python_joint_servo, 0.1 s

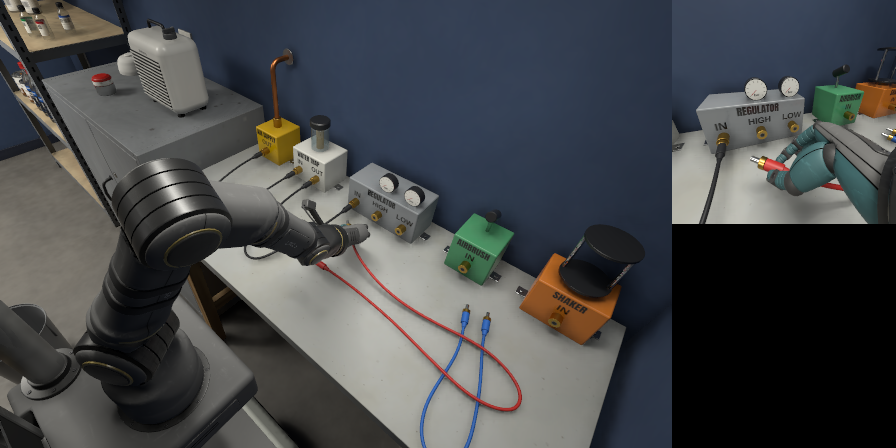R joints 57 23 49 131 -1 -21 37, 532 -19 65, 47 52 -71, 76 -65 3, 3, tips 14 28 104, 13 50 105, 5 38 53. Torso joints 464. Base. Camera 58 -369 651, 56 46 -69, 66 -75 3
arm.servo_j([0.993, 0.403, 0.851, 2.282, -0.016, -0.363, 0.647])
arm.gripper.move(0.003)
arm.move_thumb(0.014, 0.028, 0.104)
arm.move_index(0.013, 0.050, 0.105)
arm.move_middle(0.005, 0.038, 0.053)
torso.move(0.464)
base.move(0.000, 0.000, 0.000)

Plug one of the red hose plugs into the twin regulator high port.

arm.servo_j([0.678, 0.332, 0.650, 2.299, 0.478, -0.497, 0.482])
arm.gripper.move(0.000)
arm.move_thumb(0.015, 0.043, 0.098)
arm.move_index(0.016, 0.035, 0.099)
